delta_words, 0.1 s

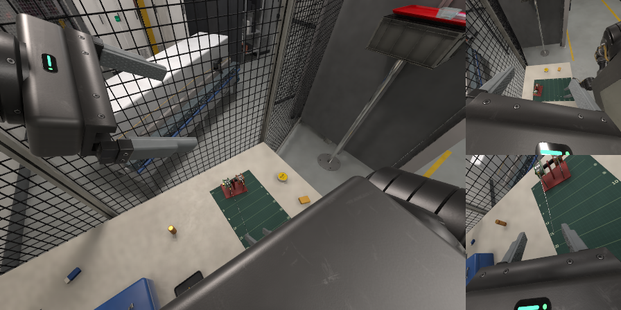R 88 673 178, -49 64 59, 87 34 35, 70. L -82 129 192, 65 53 54, 42 34 -84, 110. Camera 821, 0 77 64, 100 0 0

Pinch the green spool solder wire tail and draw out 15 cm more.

done
